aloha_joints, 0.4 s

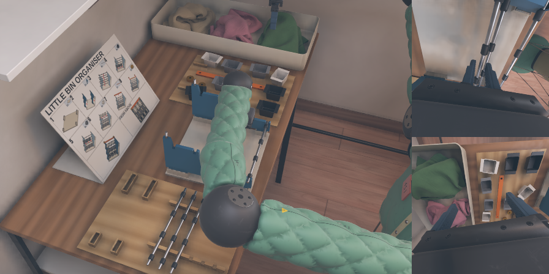R joints 17 103 -1 105 106 -101 14, 560 -690 259, 0 0 -100, 0 100 0, 110. L joints 109 7 -102 100 -73 78 -9, 638 -221 104, 1 0 -100, -99 14 -1, 22. Torso joints 487. Camera 553 723 1105, 12 -67 -73, -98 -18 0
[1.910, 0.129, -1.774, 1.746, -1.277, 1.358, -0.156, 0.20, 0.291, 1.800, -0.021, 1.828, 1.854, -1.771, 0.250, 1.00, 0.487]

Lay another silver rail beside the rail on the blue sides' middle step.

[1.934, 0.171, -1.750, 1.759, -1.252, 1.391, -0.181, 0.20, 0.290, 1.801, -0.020, 1.829, 1.855, -1.771, 0.251, 1.00, 0.487]
